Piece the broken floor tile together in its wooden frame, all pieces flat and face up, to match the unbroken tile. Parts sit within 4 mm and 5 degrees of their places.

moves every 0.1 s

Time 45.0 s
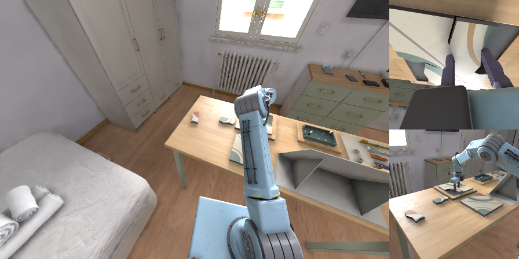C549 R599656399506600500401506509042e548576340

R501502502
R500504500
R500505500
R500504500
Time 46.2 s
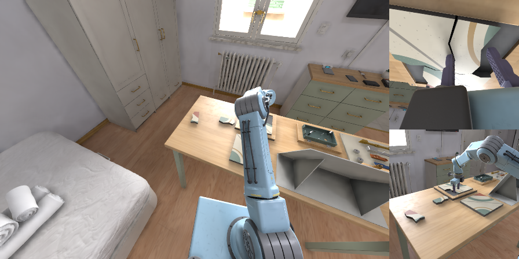C549 R600659400506600500401506509051e549578341

R501491500
R499484501500498500509
R493480502499494500500
R485481505499487500500
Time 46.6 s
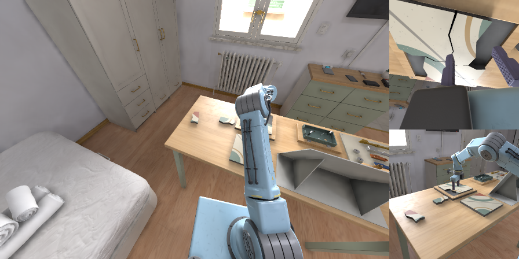C549 R598652400506600499400506503060e549575340

R476487509499478501500
R470493512498471502500
R465498513498466502500
R462501514499463502500
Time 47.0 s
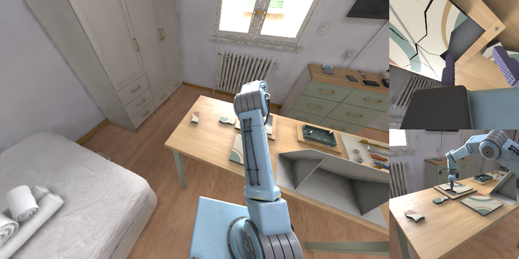C549 R586649405504600499407504464060e546572338

R460501515499462502500
R461502515499463502500
R460504515499462502500
R463507514499464502500
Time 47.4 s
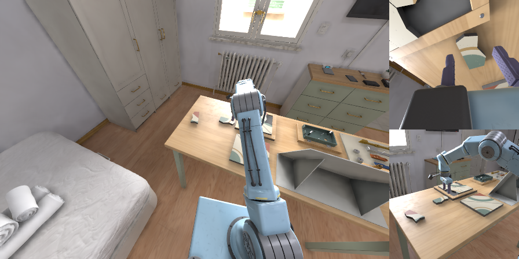C549 R567650412501600500448500415060e543573339

R467511512500467502500
R475512509500476501500
R482509506500484501500
R491506503500491500500
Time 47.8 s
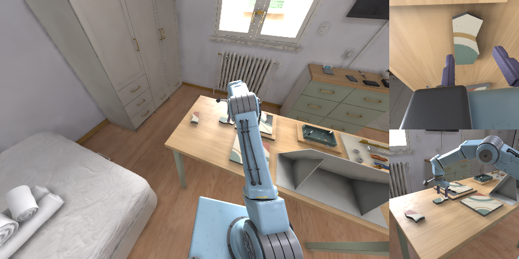C549 R557655416500600499478499402060e541577340

hold
R499501501
hold
hold
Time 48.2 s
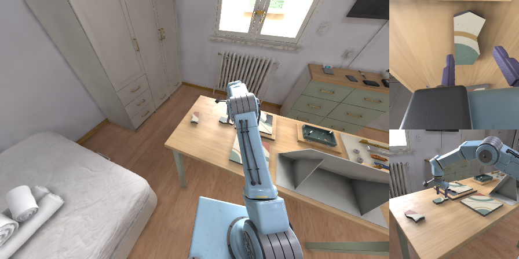C549 R556655416500600500480500402060e541578341

R502510501
R503519502
R502519502
R500512500500500500460
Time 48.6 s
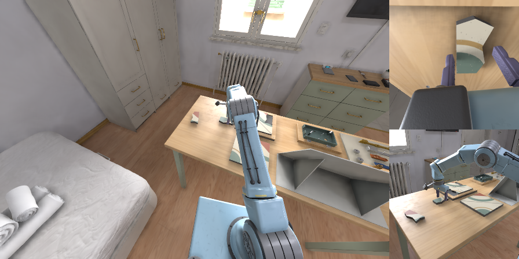C549 R557662417500600499479499402060e542582342

R499506499500500500460
R500503498500500500460
R500500498500500500460
R500499499500500500490
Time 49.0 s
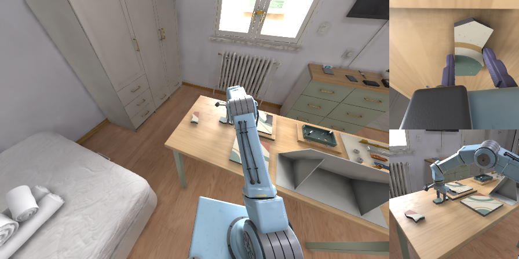C549 R557663416500600499479499402045e541582342

R500499500500500500490
R500499500500500500490
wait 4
R500492500
R500484500500499500500
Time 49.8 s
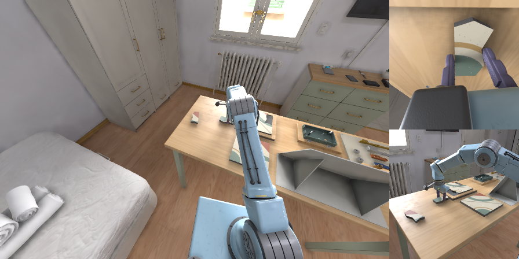C549 R557662416500600499479499402045e541581342

R501478499500496500500
R504476499500492500500
R507479497499485501500
R510484496498478500500
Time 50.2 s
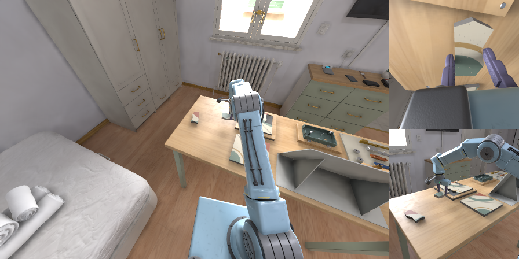C549 R559651415499600499497499400045e543576340

R512490495498472500500
R514493494498468500500
R515497493497467499500
R515499494497467499500
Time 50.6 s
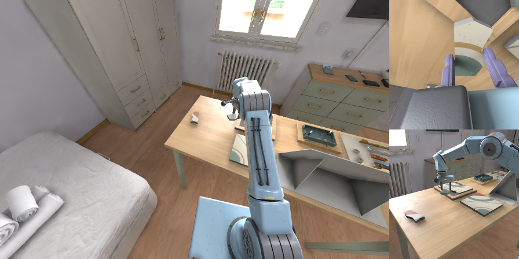C549 R565649412502600496543495410045e549573339

R515499494498467499500
R516499493499466499500
R515501494499466498500
R515504495498468498500
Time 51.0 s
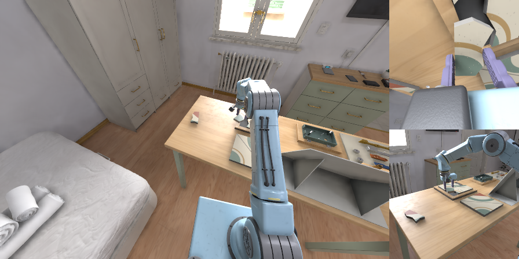C549 R572650410506600495582493443045e554571337

R514505495498470498500
R512506495499474498500
R508506497500482498500
R504505498500489499500
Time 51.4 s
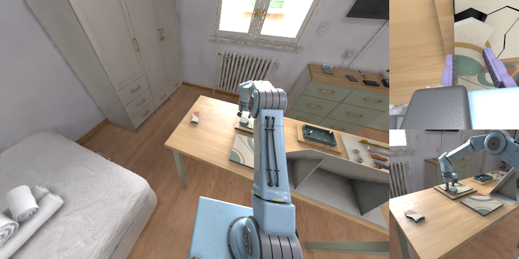C549 R576653408510599497596490474045e558570336

R502503499
R501501499500499500500
R500500500
hold
R500500500
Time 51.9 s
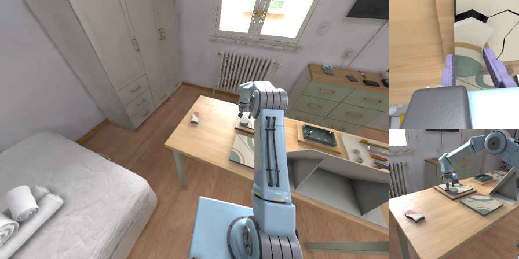C549 R577653408510599497597490476045e559570336

R501505500
R501509500501499500500
R501509500
R501506500
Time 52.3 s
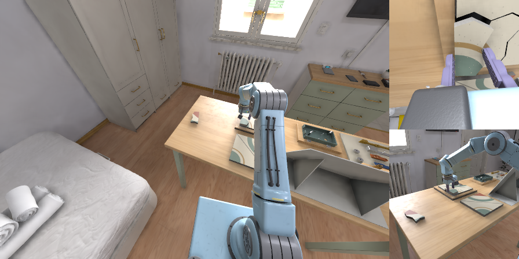C549 R577656408509600498597490477045e559571337

R502504501
R504503501
R503503501
R501504500
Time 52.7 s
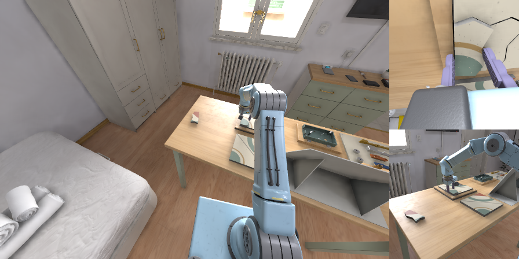C549 R578658408509600498597490477045e560572337

R499504500
R499504499
hold
R500500500
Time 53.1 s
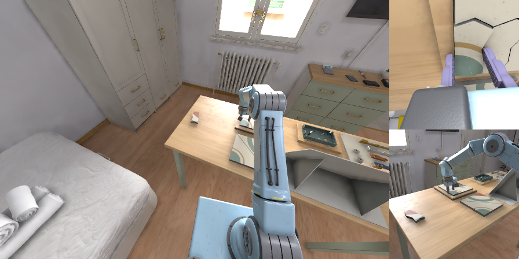C549 R578660408510600498597490477045e560573338

hold
hold
R500500500500500500510
R500500500500500500508
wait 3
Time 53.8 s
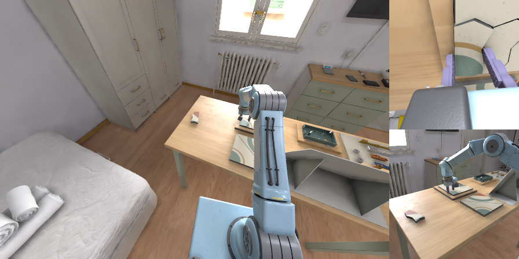C549 R578660408509600498597490477045e560573338

hold
hold
hold
R500499500
R499494500
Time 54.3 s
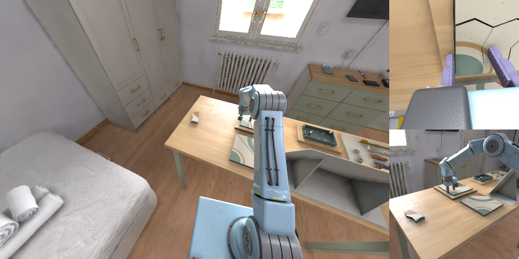C549 R578660408509600498597490477053e560573338

R498488500500500500504
R493482501
R486481502
R471483504500498501500
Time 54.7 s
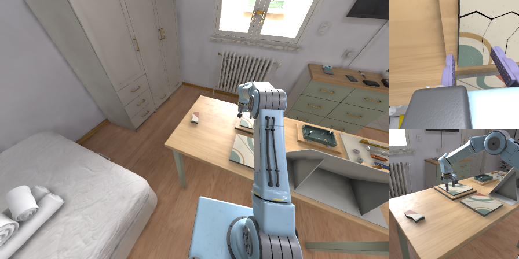C549 R575653409510600498597490477057e558570336

R457488505500497502500
R444494506500497502500
R438499507500497502500
R437501508500497502500
